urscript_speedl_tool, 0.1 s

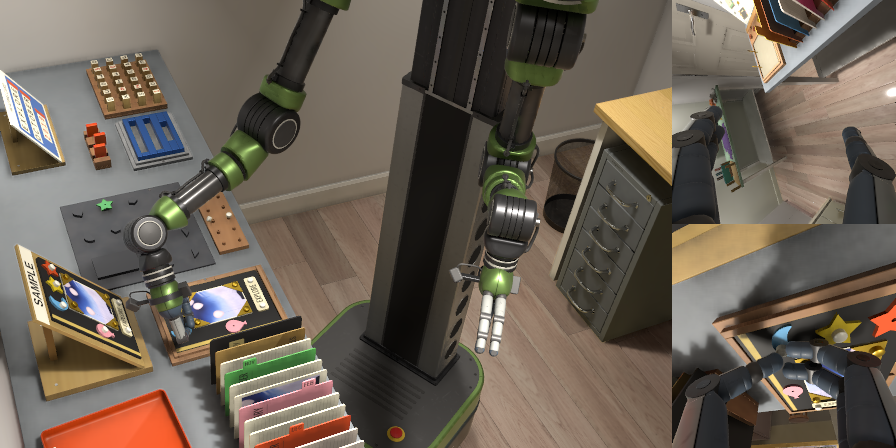R -200 1419 1187, 30 95 4, -20 2 98, 0, tips 0 -10 130, 12 10 132, -12 5 130. L 352 1194 998, -16 65 -74, 13 76 64, 126, tips 0 75 145, 12 -74 147, -12 -74 147. Base. Camera 1434, 5 68 73, 100 -8 0

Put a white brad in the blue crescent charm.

speedl(in_tool([0.000, 0.000, 0.000, 0.00, 0.00, 0.00]), a=5) # right
rq_move(255) # right
set_thumb([0.000, -0.023, 0.012]) # right
set_index([0.000, 0.025, 0.010]) # right
set_middle([0.000, 0.000, 0.000]) # right
speedl(in_tool([0.000, 0.000, 0.000, 0.00, 0.00, 0.00]), a=5) # left
rq_move(0) # left
set_thumb([0.000, 0.000, 0.000]) # left
set_index([0.000, 0.000, 0.000]) # left
set_middle([0.000, 0.000, 0.000]) # left
set_base([0.000, 0.000, 0.00])
